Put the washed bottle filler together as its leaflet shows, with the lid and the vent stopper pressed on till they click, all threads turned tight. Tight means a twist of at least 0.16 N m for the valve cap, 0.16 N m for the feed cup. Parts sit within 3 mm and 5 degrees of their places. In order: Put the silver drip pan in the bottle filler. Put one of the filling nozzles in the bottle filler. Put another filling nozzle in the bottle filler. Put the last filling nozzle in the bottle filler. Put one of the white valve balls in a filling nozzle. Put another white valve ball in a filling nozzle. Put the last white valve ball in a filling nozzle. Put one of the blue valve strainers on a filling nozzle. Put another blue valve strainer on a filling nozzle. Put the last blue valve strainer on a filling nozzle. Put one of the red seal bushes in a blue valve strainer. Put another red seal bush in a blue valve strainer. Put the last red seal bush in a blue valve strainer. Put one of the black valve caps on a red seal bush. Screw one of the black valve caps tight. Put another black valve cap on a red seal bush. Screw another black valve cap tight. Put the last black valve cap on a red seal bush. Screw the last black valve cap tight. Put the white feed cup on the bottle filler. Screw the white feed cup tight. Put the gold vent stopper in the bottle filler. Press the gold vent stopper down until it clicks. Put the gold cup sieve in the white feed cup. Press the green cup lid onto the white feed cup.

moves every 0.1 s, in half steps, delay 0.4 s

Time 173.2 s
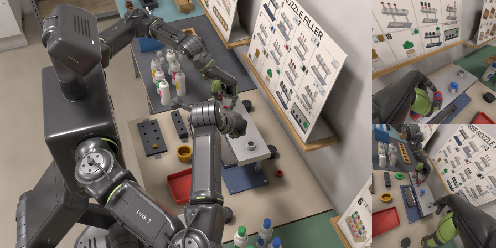C547 R513705425500600500556500583069t515492624i517602625m505550597r490540566l478539559e492680332 L518730481501585448400500497011t516473624i516437626m506456567r490458560l478459554e442701563

Ri500504499m500500495
hold
R508510500501504501500t500518502i500488501m500500499 Lt501498499i500503499
R527530500505508506500i500489501 Lt501500500i500501500
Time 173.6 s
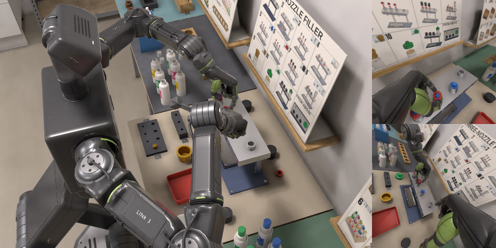C547 R513705425500600500556500583069t515488623i515602625m506543577r490540566l478539559e492680332 L518730481501585448400500497011t516473624i516437626m506456567r490458560l478459554e442701563

R548554500508514512500t500515501i500487500 Lt500502500i500498500
R567574497511520512500t500511500i500490500 L499496499t499504500i500495500
R575586497512524513500t500512500i500488500 L497484505t499506500i500492500m500500502r500500502l500500501
R578590500515526514500t500513500i500488500 L492466515503502500500t499503500l500501503
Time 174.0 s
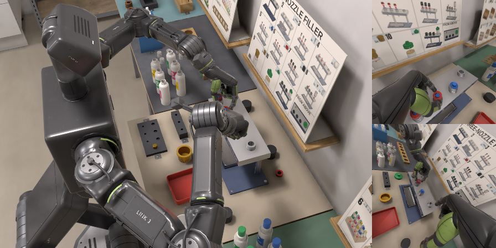C547 R517709425497600502559500580049t515504625i515593626m506543574r490540566l478539559e492682332 L518730481501585448400500497013t517474624i515436626m506456567r490458560l478459554e442701563

R576590504515524514500i500489500 L480456534508502500500i499497500m500499503l500501504
R575592508516524512500t500503499i500496499m500500499e512532513 L464456559517504501500m500501505r500500502l501501503e459460523
R571592517518524511500i500496500m501500500 L452458578524504500500m500500502l501501502
R568590528518522511500t500502499i500495499 L446460586526506499500m500500502r500500502
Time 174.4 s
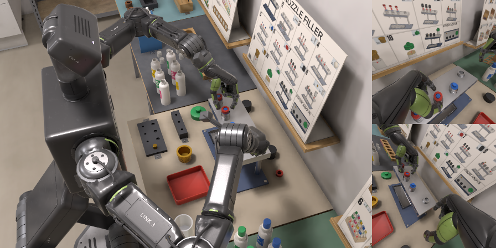C547 R531726425488599511571500571031t515516625i515580625m506543574r490540566l478539559e493690332 L518727483501586449400499498021t516478624i515429626m506456568r490458561l478460555e442699564

R563592540516520509500t501510498i501488498m500500497r500500498l500500498 L444462590527506500500m500500502r500500502l500500501
R558588553516518509500t500502500i500498500m499500500r500501500l501500500 L444464590527506500500
R552586561516516509500t501508499i501493499m500500498r500501498l501500499 L445464589527504500500r500501501
R549584566517514507500t499495501i499506501m500500502r500500501l500500501 L446466586525504501500m500500501r500501501
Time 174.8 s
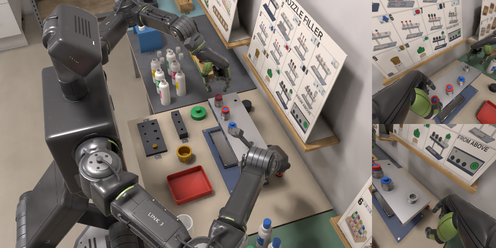C547 R549748430481594527583501556021t515521624i515571625m507543574r490540566l478539559e497698337 L507718501500594465400500501021t516478624i515428626m507456572r490459564l479461559e430692569

R542572562515512505500t500496501 L446466586527506500500
R531556550511512503500 L446466586526506499500r500500501
R520534531508508500500 L452470575523504498500
R508514515 L460476560518504500500
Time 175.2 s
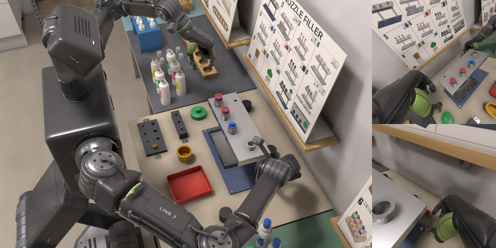C547 R559765441478590539588501548013t516526623i516566624m506543573r490541565l479539559e504709350 L497711518499598481400500503021t516478624i515428626m507456574r490459565l479461559e414688572

R503500503 L474484537511502501500
L489492515506500500500
hold
hold
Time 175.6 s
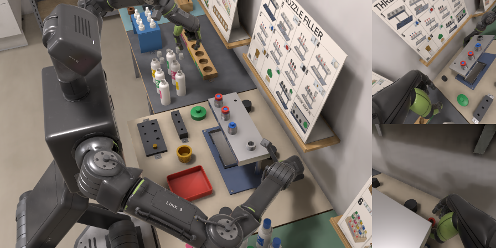C547 R563774449478587545590500544022t515521624i515572625m506543574r490540566l478539559e506715358 L487706535500600497400501507021t516478624i515428626m507457574r490459566l479461559e401687572

hold
hold
hold
L497498494
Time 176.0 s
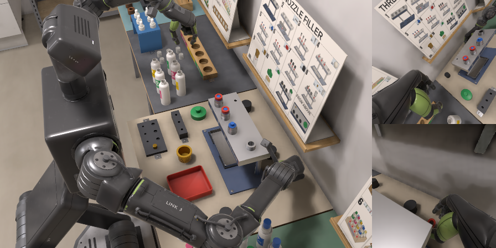C547 R564774449479587545590500544022t515521624i515572625m506543574r490540566l478539559e506715358 L486705538500600500400500507021t516478624i515428626m507457574r490459566l479461559e399687572

hold
hold
hold
R502512496
R504526496500502500500
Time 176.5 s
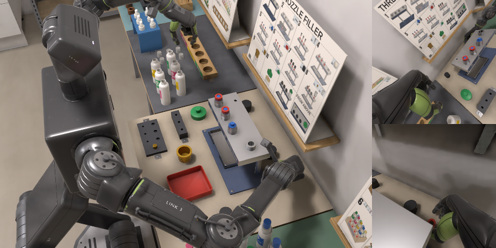C547 R564773449479587545590499544022t515521624i515572625m506543574r490540566l478539559e506715358 L486705537500600500400500507021t515478624i515428626m507457574r490459566l479461559e400687572

R503532497
R499530499
R499518499500500500500
hold
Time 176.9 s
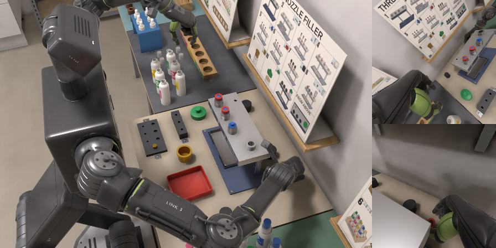C547 R564776449479587545590500543022t515521624i515572625m506543574r490540566l478539559e505717359 L486705537500600500400500507021t516478624i515428626m507457574r490459566l479461559e400687572

hold
Rt499505500i500496500
R499500499
hold
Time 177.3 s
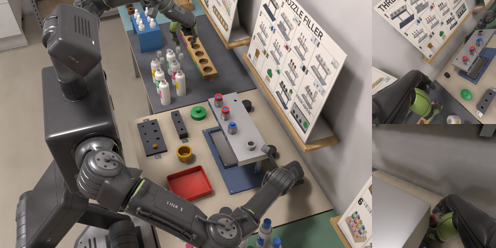C547 R565781449479587545590500543022t516521624i515572625m506543574r490540566l478539559e505719360 L486705537500600500400500507021t516478624i515428626m507457574r490459566l479461559e400687572

Rt499504500i500496500
R499502499t499504500
Rt499504500i500496500
Rt499505500i500496500
Rt499505500i500496500
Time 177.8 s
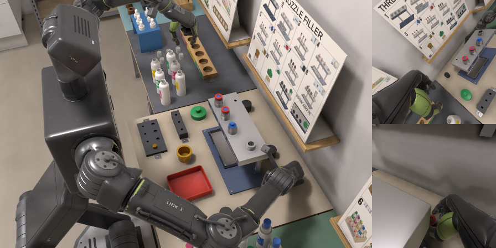C547 R565781449479587545590500543016t516525624i515569625m506543574r490540566l478539559e505719361 L486705537500600500400500507021t515478624i515428626m507457574r490459566l479461559e400687572

Rt499501500i500499500
Rt499505498i500496498m500500499r500500499
Rt499510497i501492497m500500497r500500497l501500498
Rt500513496i502490497
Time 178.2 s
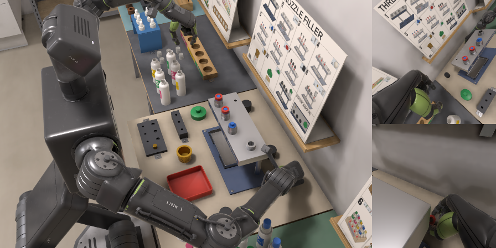C547 R565781449479587545590500543012t516527625i515565625m506543574r490540566l478539559e505719361 L486705537500600500400500507021t516478624i515428626m507457574r490459566l479461559e400687572

Rm500500497r500500497l501500497
Rt499511497i501491498m500500497r500500497
Rm500500497r500500497l501500498
Ri501490497m500500497r500500497l500500498
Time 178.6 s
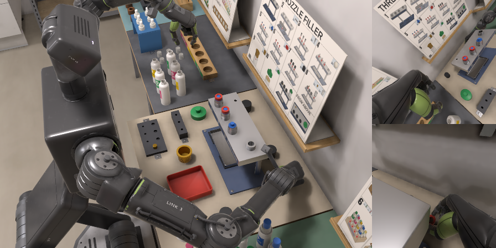C547 R565781449479587545590500543010t516528624i515564625m506543572r490540564l479539558e505719361 L486705537500600500400500507021t516478624i515428626m507457574r490459566l479461559e400687572

hold
Rm500500497r500501497l500500498
hold
R497498497m500500497l500501498
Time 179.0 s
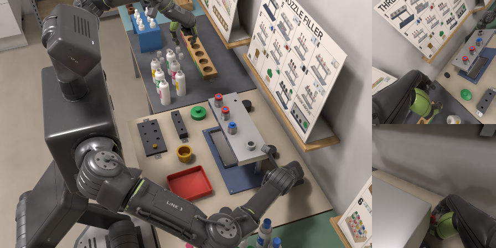C547 R565781449479587545590500543010t516529624i516564625m507544568r490540560l479539555e505719361 L486705537500600500400500507021t516478624i515428626m507457574r490459566l479461559e400687572

R497482497
R496462493t500508498i501492498m500501498r499501499
R487434479t500505499i500495499l500501499
R476412465501502499500t500504499i500496499m500501501r500501500l500501500
R464404451501504499500t501504499m500500502r500501501l500500501 L497496497
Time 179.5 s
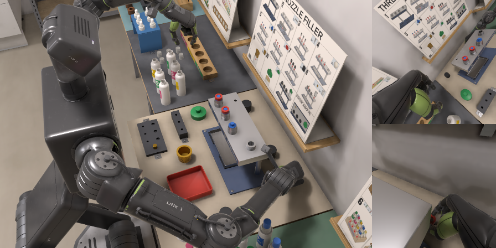C547 R564780449479587545590500543010t515529624i516564625m507544564r490541557l479540552e505718360 L486705537500600500400500507021t516478624i515428626m507457574r490459566l479461559e400687572

R455404441500504500500t501506499i501494499
R452408438500504500500t501507498i501493498e462446424
R452406443500504497500t500508498i501491498m500500499r500501499l501501499
R453400462t501509498i502490498
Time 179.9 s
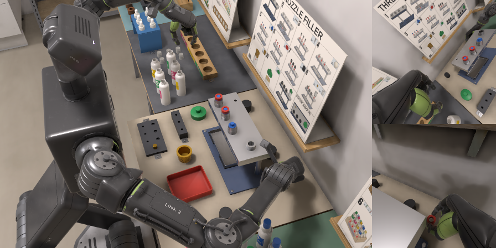C547 R561766444480587546591499542011t515529624i515565625m507545564r490542557l478541552e503710349 L486705537500600500400500507021t515478624i515428626m507457574r490459566l479461559e399687572

R455396486501502501500t501510497i502490497m500501498l500501499
R459404526500504503500r500500499l500500499
R455418561500504503500t501511497i501489497
R444444585500504503500
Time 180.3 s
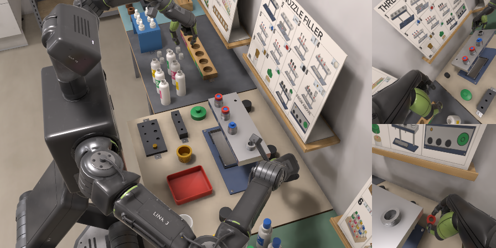C547 R551746431484587546592497538010t516529624i515564625m507544564r490543557l478541552e494700334 L486705537500600500400500507021t515478624i515428626m507457574r490459566l479461559e400687572

R434466591499508501500
R428480588499510501500
R427484584500510503500e546490572
R438492566501508501500
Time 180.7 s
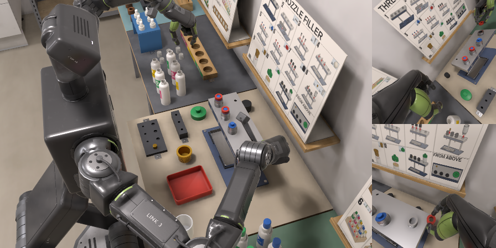C547 R542727439484587547593498535010t516529624i515564625m507545563r490543556l478542551e498695338 L486705537500600500400500507021t515478624i515428626m507457574r490459566l479461559e400687572

R455500548500506500500
R474504525t500509498i501491497
Rt500505499i501494499
Rt500504499i501496499m500499502r500500501l500500501
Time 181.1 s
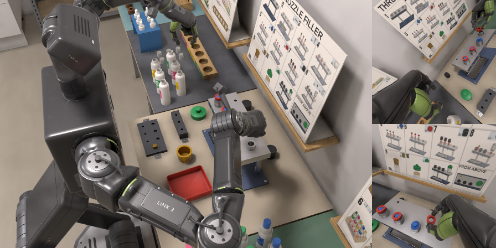C547 R527723458486587548596500529010t516529624i515564625m507545563r490543556l478542551e508693353 L486705537500600500400500507021t516478624i515428626m507457574r490459566l479461559e400687572

Rt500505499m500499503r500499502l501499502
hold
Rm500500502r500499502
R499502499503500500500
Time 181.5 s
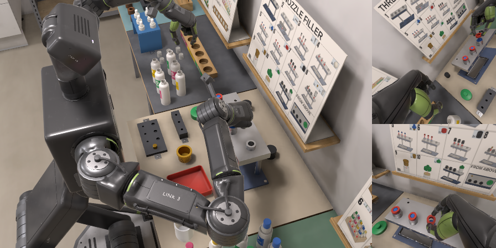C547 R523724463487587548596500527011t516529624i515564625m507545563r490543556l478542551e509694357 L486705537500600500400500507021t516478624i515428626m507457574r490459566l479461559e400687572

R500512497504500499500
R500516494
R499514496501500499500
R500512497
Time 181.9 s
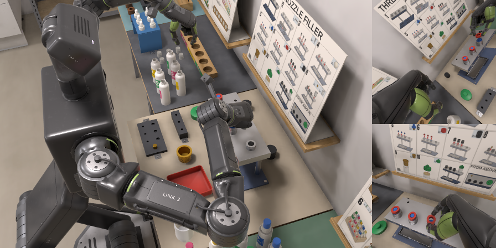C547 R523724463487587548596500527011t516529624i516565625m507544566r490541559l479541553e509694357 L486705537500600500400500507021t515478624i515428626m507457574r490459566l479461559e400687572

R499514499
R499512499
R499510499
R499506499
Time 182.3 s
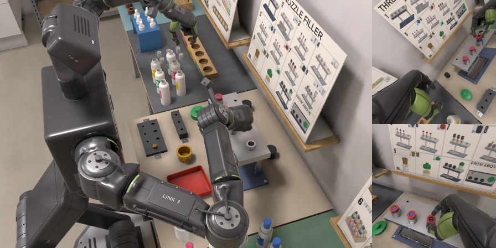C547 R523727463487586549596499527011t516529624i516565625m507544566r490541559l479541553e509697356 L486705537500600500400500507021t515478624i515428626m507457574r490459566l479461559e400687572

hold
hold
hold
hold
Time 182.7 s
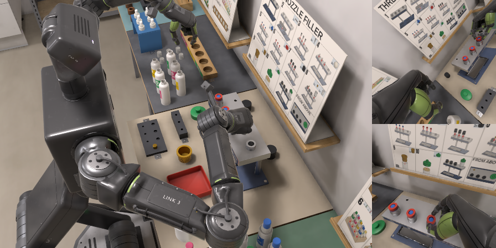C547 R523730463487586549596499527011t516529624i516565625m507544566r490541559l479541553e509698356 L486705537500600500400500507021t516478624i515428626m507457574r490459566l479461559e400687572

R500500497
hold
hold
hold
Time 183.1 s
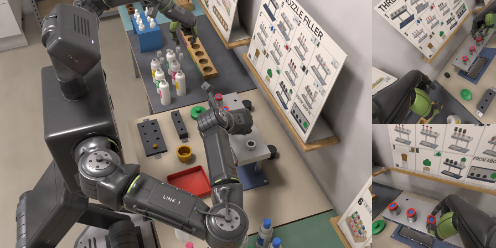C547 R523730463487586549596499527011t516529624i516565625m507544566r490541559l479541553e509698356 L486705537500600500400500507021t515478624i515428626m507457574r490459566l479461559e400687572

hold
Rt501505499i500495499l500500501
hold
hold
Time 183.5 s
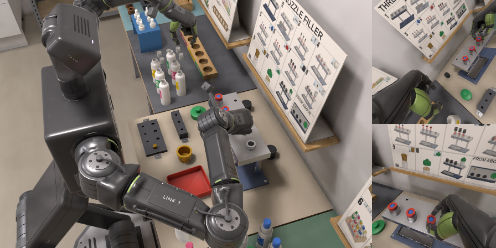C547 R524730463487586549596499527011t516529624i516565625m507544566r490541559l479541553e509698356 L486705537500600500400500507021t516478624i515428626m507457574r490459566l479461559e400687572

hold
hold
hold
hold
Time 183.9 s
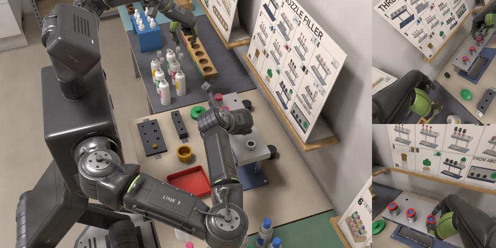C547 R524730463487586549596499527011t516529624i515565625m507544566r490541559l479541554e508698356 L486705537500600500400500507021t515478624i515428626m507457574r490459566l479461559e400687572

hold
hold
hold
hold
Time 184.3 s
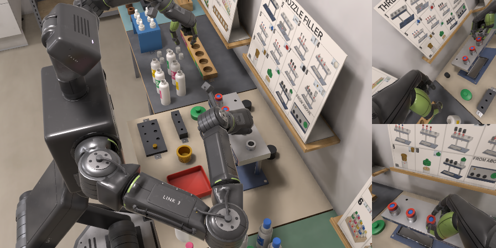C547 R524730463487586549596499527011t517529624i515565625m507544566r490541559l479541554e508698356 L486705537500600500400500507021t516478624i515428626m507457574r490459566l479461559e400687572

Rt500504499i501496499
Rt500501500i500499500
Rt500499500i500501500
Rt500497500i500503500
